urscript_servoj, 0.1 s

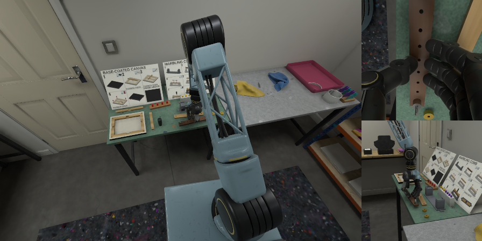R joints -10 52 -13 105 25 26 -29, 702 -1 49, 0 0 -100, 99 15 0, 8, tips 0 -18 176, 30 14 178, 0 14 178, -30 14 179. Torso joints 607. Camera 14 193 954, 60 -8 -80, -14 -99 0
servoj([-0.1770, 0.9122, -0.2311, 1.8272, 0.4279, 0.4555, -0.5089])
rq_move(241)
set_thumb([0.000, -0.018, 0.176])
set_index([0.030, 0.014, 0.178])
set_middle([0.000, 0.014, 0.178])
set_ring([-0.030, 0.014, 0.179])
set_torso([0.607])

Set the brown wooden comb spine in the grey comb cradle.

servoj([-0.1852, 0.8843, -0.2419, 1.8348, 0.4178, 0.4784, -0.5001])
rq_move(255)
set_thumb([0.000, -0.002, 0.169])
set_index([0.030, 0.005, 0.175])
set_middle([0.000, 0.005, 0.175])
set_ring([-0.030, 0.005, 0.175])
